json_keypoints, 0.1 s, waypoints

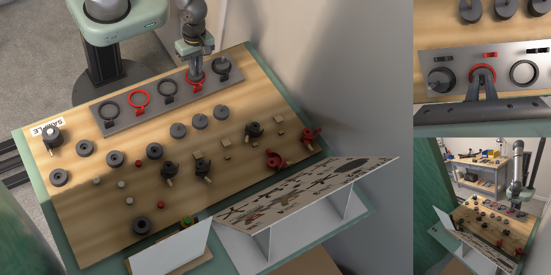R 453 126 860, 17 0 -99, 0 -100 0, 11. Camera 1214 -358 1988, -41 30 -86, 49 87 7
{"arm": {"points": [433.2, 125.9, 978.2, 453.4, 141.6, 860.0, 453.3, 110.5, 859.9]}}

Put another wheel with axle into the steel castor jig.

{"arm": {"points": [433.0, 125.8, 978.7, 453.3, 147.3, 860.5, 453.4, 105.0, 860.4]}}
